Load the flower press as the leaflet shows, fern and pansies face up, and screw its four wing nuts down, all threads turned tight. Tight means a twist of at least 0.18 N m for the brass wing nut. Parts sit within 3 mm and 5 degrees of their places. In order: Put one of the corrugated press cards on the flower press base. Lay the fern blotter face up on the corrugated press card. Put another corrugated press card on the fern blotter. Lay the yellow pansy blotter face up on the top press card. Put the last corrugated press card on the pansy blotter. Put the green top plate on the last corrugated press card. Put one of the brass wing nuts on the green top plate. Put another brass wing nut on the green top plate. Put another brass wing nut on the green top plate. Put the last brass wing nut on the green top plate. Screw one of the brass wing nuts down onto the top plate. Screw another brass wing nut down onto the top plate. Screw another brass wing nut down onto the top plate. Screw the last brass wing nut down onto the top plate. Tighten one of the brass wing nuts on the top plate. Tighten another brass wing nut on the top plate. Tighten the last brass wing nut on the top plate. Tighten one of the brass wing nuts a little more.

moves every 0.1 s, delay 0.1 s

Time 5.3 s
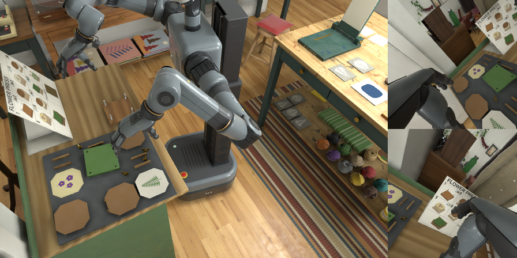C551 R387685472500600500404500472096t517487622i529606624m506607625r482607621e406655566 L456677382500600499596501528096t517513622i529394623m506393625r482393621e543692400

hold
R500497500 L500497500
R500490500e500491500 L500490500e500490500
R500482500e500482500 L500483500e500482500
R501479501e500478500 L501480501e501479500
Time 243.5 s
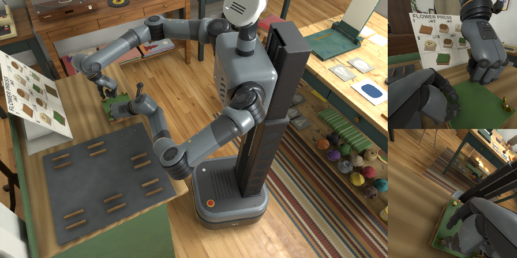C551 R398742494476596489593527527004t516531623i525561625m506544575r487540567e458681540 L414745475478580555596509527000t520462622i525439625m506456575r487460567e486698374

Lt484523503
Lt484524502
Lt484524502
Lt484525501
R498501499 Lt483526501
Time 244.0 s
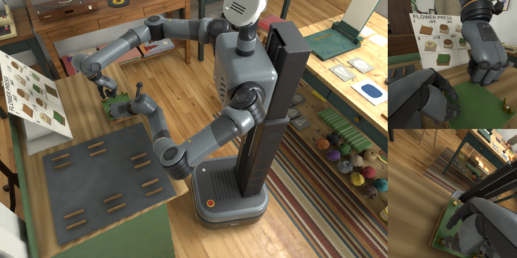C551 R398742494476596489593527527004t516531623i525561625m506544575r487540567e458681540 L414745475477580555596509527000t519464623i525439625m506456575r487460567e486698374

hold
Lt482527500
Lt482528500
Rt500498500 Lt482528500
Rt498484500i499485494 Lt482529500
Lt482529500
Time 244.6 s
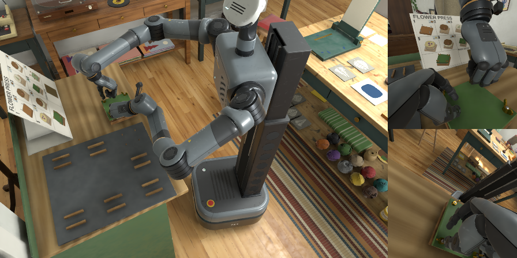C551 R398742494476596489593527527004t516531623i525561625m506544575r487540567e457681540 L413745475477580555596509527002t518465623i525439625m506456575r487460567e486698374

Rt498487500 Lt481529500
Ri499493496
Ri500496497 Lt481529499
Ri500497497 Lt481529499
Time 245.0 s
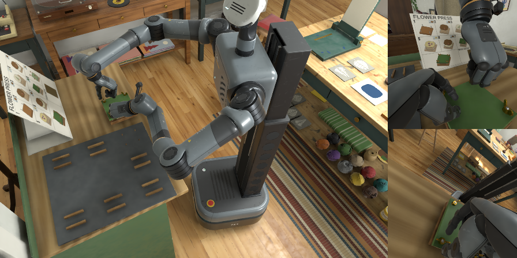C551 R398742494476596489593527527012t514516624i524546619m506544575r487540567e457681540 L413745475477580555596509527002t518466623i525439625m506456575r487460567e486698374

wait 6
R499501500
hold
hold
hold
L503519499t481529499
L501518499
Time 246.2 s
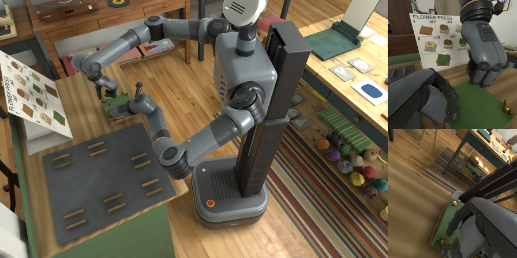C551 R398742494476596489593527527011t514515624i523543616m506544575r487540567e458681540 L413745475477580555596509527003t517466623i525439625m506456575r487460567e486698375

L500518500
hold
L503519499498500499500t482525500
Lt483524500
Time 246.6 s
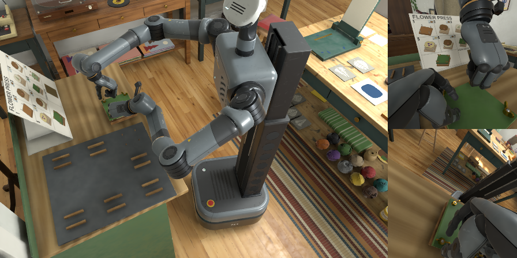C551 R398742494476596489593527527011t514515624i523543616m506544575r487540567e458681540 L412744476477580555596509527006t516470623i525439625m506456575r487460567e485697375

hold
Lt484524500
Lt484523500
R498502498500509500500
R497503496500524500500e500499500 Lt484522500
R497503494500534501500 Lt485522500
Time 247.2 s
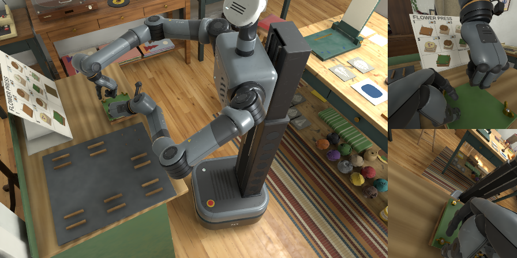C551 R399742494475596489593527525011t514515624i523543616m506544575r487540567e458681540 L412744476477580555596509527005t516469623i525439625m506456575r487460567e485698375

R497503493499538501500
R497504494499532501500 Lt485521500
R497506498500518500500
R498507499500506500500 Lt486521500
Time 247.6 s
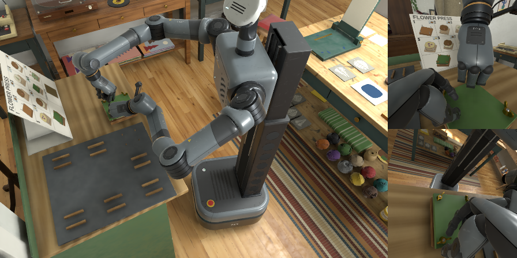C551 R398742491471596504592529474011t514515624i523543616m506544575r487540567e458682542 L412744476477580555596509527005t516468623i525439625m506456575r487460567e486698375

R498507499 Lt486520500
R498507500500501500500
R498508500500502499500 Lt486520501
R498508500500503499500 Lt487520501
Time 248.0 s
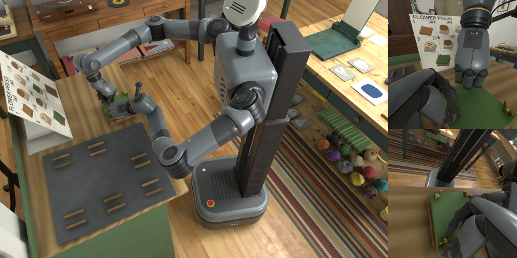C551 R398745491471596505590529468011t514515624i523543616m506544575r487540567e458683542 L413745476477580555596509527004t516468623i525439625m506456575r487460567e486698375

R497507499500506500500
R496505497500516500500
R495502496499527500500e502499507 Lt487520501
R494501495499532500500e502498508
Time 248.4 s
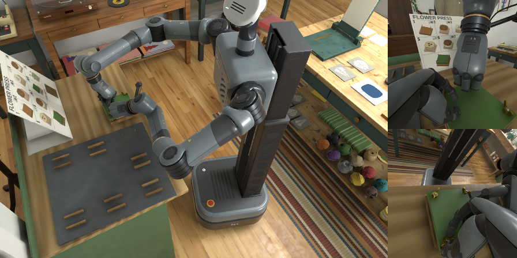C551 R398747490473596509586529457011t514515624i523543616m506544575r487540567e459685542 L413745476477580555596509527004t516468623i525439625m506456575r487460567e486698375

R494501496500533500500e503499509
R494502496500533499500e503498509 Lt487519501
R493502497499533500500t501498500
R492501498499533500500t501497501i500500499
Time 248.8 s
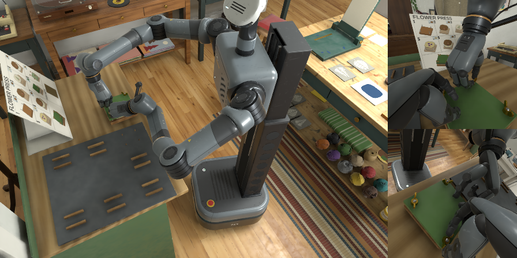C551 R396747489480596521556529422012t513515623i523543616m506544575r487540567e460684545 L413745476477580555596509527004t517468623i525439625m506456575r487460567e486698375

R492501498500533500500t501498501 Lt487519501
R492502499500533500500t501500501i500499499
R491502499499533500500t501500501i500498499 Lt488519501
R491502500499533500500t502501501
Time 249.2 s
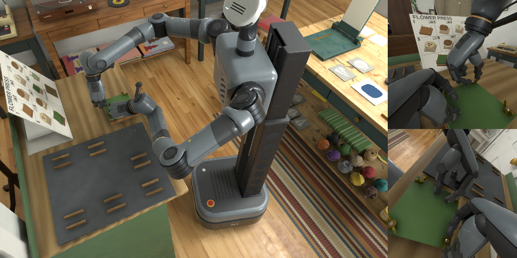C551 R394747488492596528513529405015t512512624i523543615m506544575r487540567e461684549 L413745475477580555596509527004t517468623i525439625m506456575r487460567e486698375

R491502501500533500500 Lt488518501
R491502502500533499500e504495507
R492501503499529500500e502495506
R494501502500518500500e502496504
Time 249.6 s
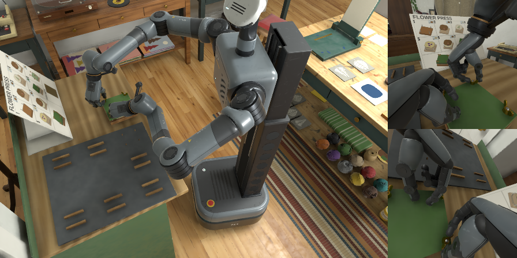C551 R392747488506596528467528410015t513512625i523542615m506544575r487540567e463683553 L413745475477580555596509527004t517467623i525439625m506456575r487460567e486698375

R496502501500506500500
R497502500
hold
R497502501500503500500
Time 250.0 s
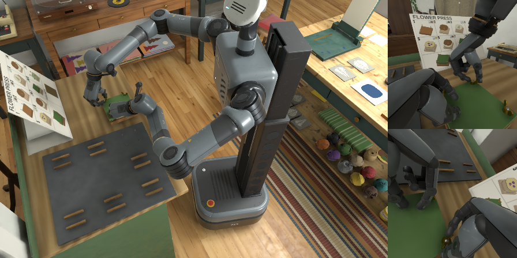C551 R391747489510596527453528416015t513512625i523542615m506544575r487540567e463682554 L413745475477580555596509527003t517467623i525439625m506456575r487460567e486698375

R496502502500514499500
R496502503500525499500
R495502504500530500500
R495502504500531500500
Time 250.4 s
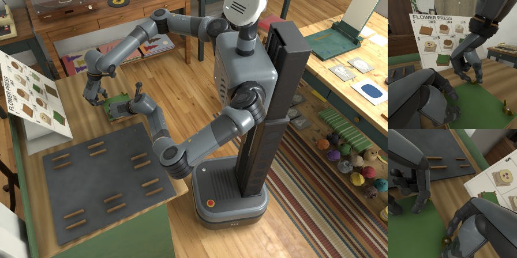C551 R391747489515596525438528427015t513512625i523542615m506544575r487540567e463682554 L413745475477580555596509527003t517467623i525439625m506456575r487460567e486698375

R495502504500531500500t503504497i500500501
R495502504500531500500t503504496e500499500
R496502505499531499500t503507496e500499500
R496502505499531499500t503506496e500500499
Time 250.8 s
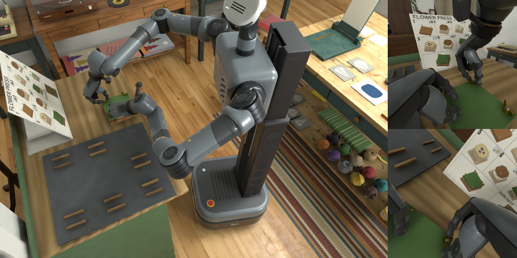C551 R390747491524596516412528462013t513514623i523543616m506544575r487540567e464682555 L413745475477580555596509527004t517467623i525439625m506456575r487460567e486698375

R497502505500531500500t503505498i500499499e498501497
R497502505500531500500t502505501i500499498e498499497
R498502505500530499500 Lt488518502
R498502505500530499500
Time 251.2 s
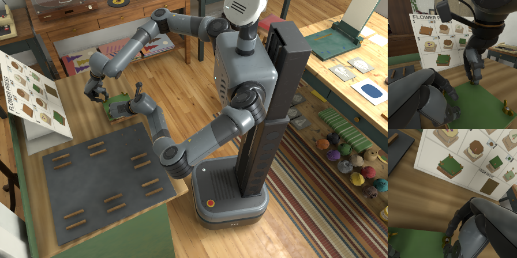C551 R390747493528596502404528505009t513517620i523543616m506544575r487540567e464682555 L413745475477580555596509527003t517467623i525439625m506456575r487460567e486698375

R499502505500531499500
R499502505500531499500
R500503505501531499500
R501503504501531500500
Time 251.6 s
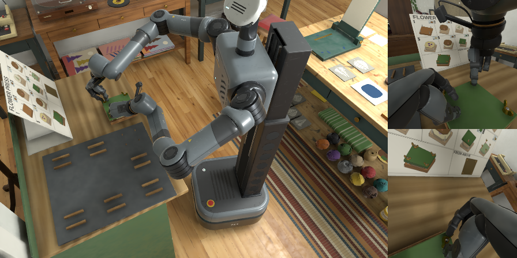C551 R390747495527596491413528541009t513518622i523543615m506544575r487540567e463683553 L413745475477580555596509527003t517467624i525439625m506456575r487460567e486698375

R501503504500531500500e496501492
R501503504500531499500e496500491
R502503504500531499500
R502503503500532499500t502497502i500500501
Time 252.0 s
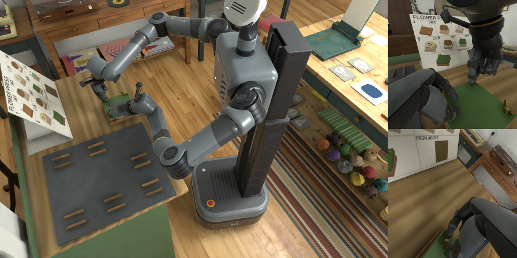C551 R392747496519596479444528578009t512518622i523543615m506544575r487540567e461683550 L413745475477580555596509527003t517467624i525439625m506456575r487460567e486698375

R503503503500532499500t504502502i500499502 Lt487519500
R503503502500531499500t505504502
R504503501500531499500t505504502
R504504500500528499500t505502501e497502492
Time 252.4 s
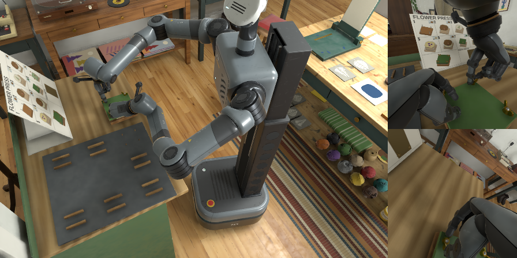C551 R393746497507596473485528595009t509517623i523542616m506544575r487540567e460686546 L413745475477580555596509527004t517467623i525439625m506456575r487460567e486698375

R501504500500517498500t504498502i500501499
hold
R498502500500500500500 Lt487518501
hold
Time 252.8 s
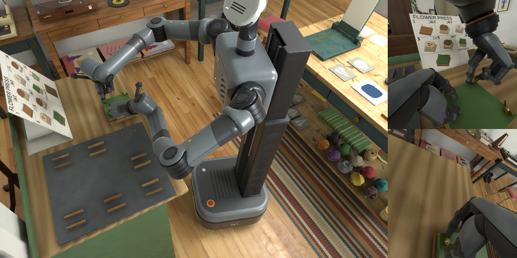C551 R394746497501596471510528595010t507516624i523542616m506544575r487540567e460686544 L413745475477580555596509527004t517468623i525439625m506456575r487460567e486698375

hold
hold
hold
hold
R499503500500504499500
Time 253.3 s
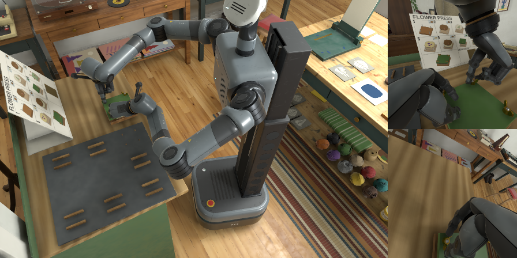C551 R394746497500596471509529595010t507516625i523543616m506544575r487540567e460686545 L413745475477580555596509527004t517468623i525439625m506456575r487460567e486698375

R500504500500510499500
R501504500500513499500
R502504500500514499500t507497498 Lt487517501
R498502500500499500500t509498497
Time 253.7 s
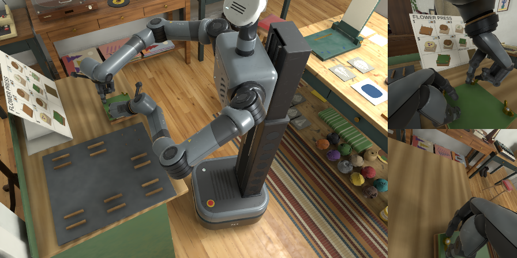C551 R394746497497596471521529593009t505517624i523542615m506544575r487540567e460687544 L413745475477580555596509527004t517468623i525439625m506456575r487460567e486698375

Rt510500497
Rt510504497
Rt509502498i500502501
Rt507495501i500503502
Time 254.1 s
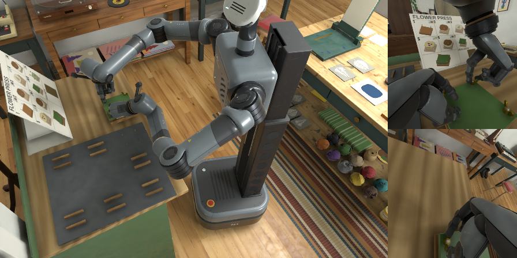C551 R394747497498596471517529594008t506518620i523542615m506544575r487540567e460687544 L413745475477580555596509527004t517468623i525439625m506456575r487460567e486698375

R498501501500500500500
R495502501500484499500
R492503499500464499500 Lt486516502
R492501499501460499500t506500504i500500499
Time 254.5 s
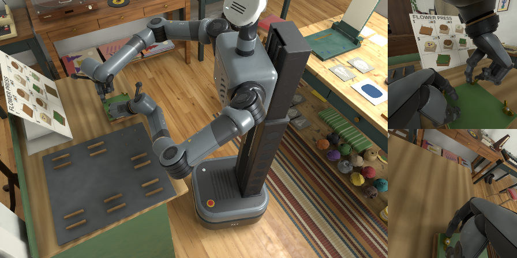C551 R394747497504596471501528596012t509515621i523543616m506544575r487540567e460687544 L413745475477580555596509527004t517468623i525439625m506456575r487460567e486698375

R492497499501468500500t504505504i500499499e502492508
R493491499500478500500t502505503i500498498e501489507
R495485499499486500500t501502500i500499500
R497489500t500499499 Lt487518500
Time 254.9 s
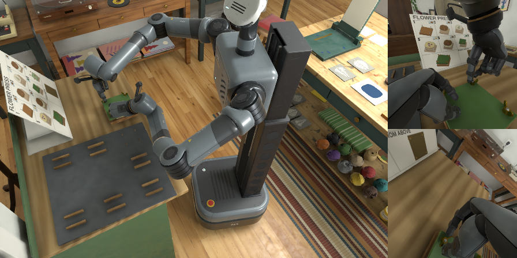C551 R392743496515596476461528588009t514517625i523542615m506544575r487540567e461683548 L413744475477580555596509527003t517466624i525439625m506456575r487460567e486697375

R497496500500498500500
R497502501 L500519500t487518499
hold
R498502500500498500500 Lt487518500
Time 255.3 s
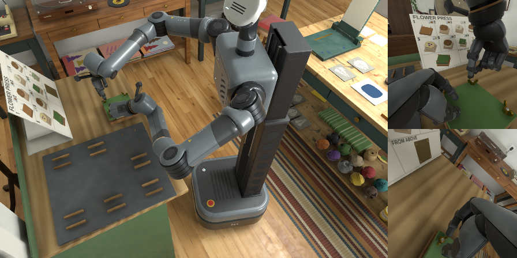C551 R392741496516596477457528586010t514516623i523542615m506544575r487540567e461682549 L413744476477580555596509527003t517467623i525439625m506456575r487460567e486698375

R498499499500488500500
R498496499500475500500 L501518499
R499497499500461499500
R501500498500450499500
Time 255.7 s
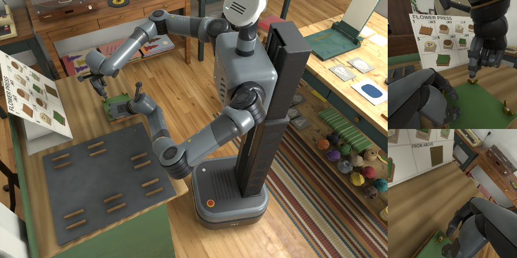C551 R392739496521596482437528572010t514516623i523542615m506544575r487540567e462681551 L413745476477580555596509527004t517468623i525439625m506456575r487460567e485698375

R502502496500445500500e511494520
R503502495500445500500e509493517
R506502495500445500500e509493516
R508502495500445500500
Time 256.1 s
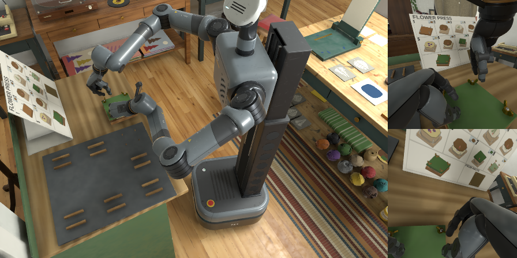C551 R395740495528596503404528505010t514516623i523542615m506544575r487540567e466678559 L413745476477580555596509527003t517467622i525439625m506456575r487460567e486698375

R509500495499445500500
R512502496500445499500
R513502498500445499500
R514502499500444500500
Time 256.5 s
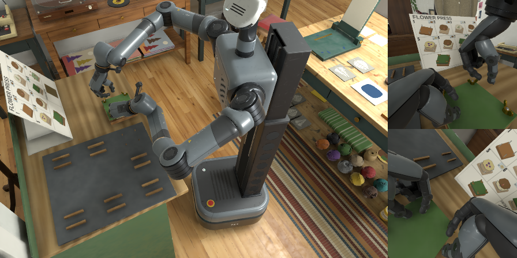C551 R400739494517596523431528434010t514516623i523542615m506544575r487540567e469678564 L413745476477580555596509527004t517467623i525439625m506456575r487460567e485698375

R515502501500444500500e501500501 L501519499
R517502502500444499500e499500498 Lt487517502
R517502504500445499500e496500495
R517503506501444499500
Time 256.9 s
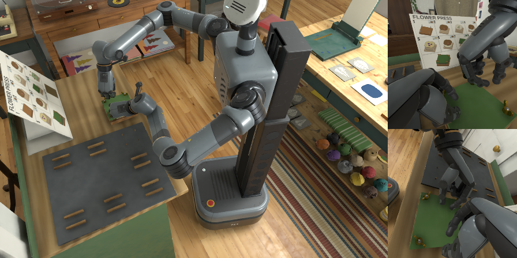C551 R407739495495596528501528404010t514516623i523542615m506544575r487540567e470678564 L413745476477580555596509527003t517467623i525439625m506456575r487460567e486697375

R516502509501444499500
R515501511501444499500
R514502513501445499500e497499496
R513503514501444499500e497498496
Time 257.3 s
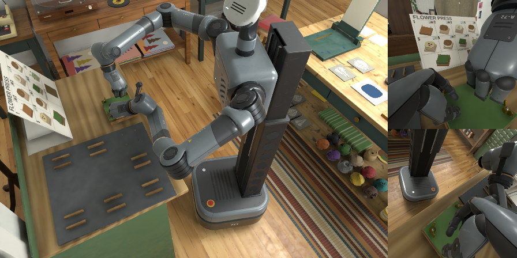C551 R414739498475596515571529436010t514516623i523542615m506544575r487540567e469679563 L413744475477580555596509527003t517466623i525439625m506456575r487460567e486698375

R510502515501444500500e499498499 Lt487519501
R508502515501445500500e500499500
R506502514501448499500e500499500
R504503513501453499500e502498503 Lt486519500
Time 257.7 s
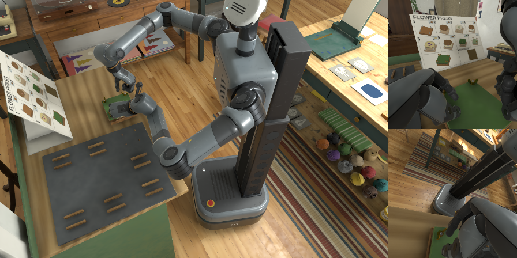C551 R419739503471596492595529508010t514516623i523542615m506544575r487540567e468678563 L413744475477580555596509527003t517467624i525439625m506456575r487460567e486698375

R501506510501467500500
R499508506501480500500
R498507503501491499500
L500519499t486519501
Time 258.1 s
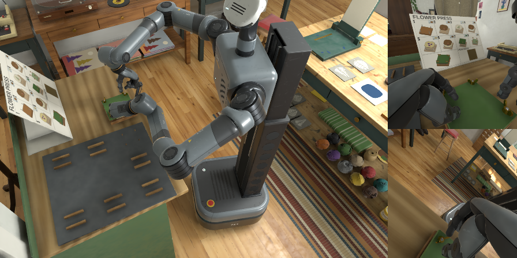C551 R421741506477596482584529546010t514516623i523542615m506544575r487540567e469678564 L413745476477580555596509527003t517467623i525439625m506456575r487460567e486698375

hold
R498501500500500500500
hold
R497502500
R497504500498503501500
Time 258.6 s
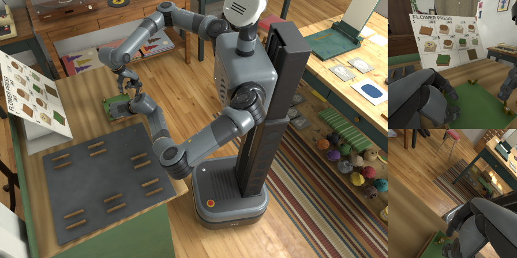C551 R421741506478596482583528548010t514516623i523542615m506544575r487540567e469678564 L413745476477580555596509527003t517467623i525439625m506456575r487460567e486698375

R498507500496506503500
R498508501496505503500
R498507501
R497507500500501500500
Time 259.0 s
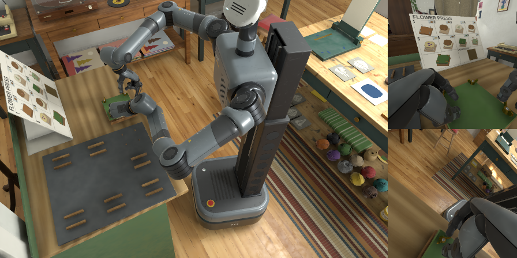C551 R421743506473594480584533542010t514516623i523542615m506544575r487540567e471679566 L413745476477580555596509527003t517467623i525439625m506456575r487460567e486698375

R497508499500502500500
R498508500
R498507500500502500500
R498507500500503499500
